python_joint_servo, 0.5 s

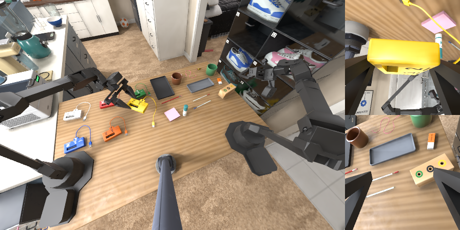R joints -31 -41 135 42 61 137, 323 -491 229, 67 28 -69, 9 -95 -29, 66. L joints 35 11 100 -127 -77 77, 297 113 179, -44 -65 -62, 84 -54 -3, 54. Camera -93 -13 653, 51 -10 -86, -20 -98 0
right.servo_j([-0.549, -0.708, 2.361, 0.731, 1.072, 2.390])
right.gripper.move(0.066)
left.servo_j([0.604, 0.190, 1.739, -2.211, -1.343, 1.336])
left.gripper.move(0.054)

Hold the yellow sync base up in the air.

right.servo_j([-0.102, -0.527, 2.138, 0.784, 1.241, 2.213])
right.gripper.move(0.061)
left.servo_j([0.701, 0.171, 1.423, -2.231, -1.561, 1.551])
left.gripper.move(0.044)
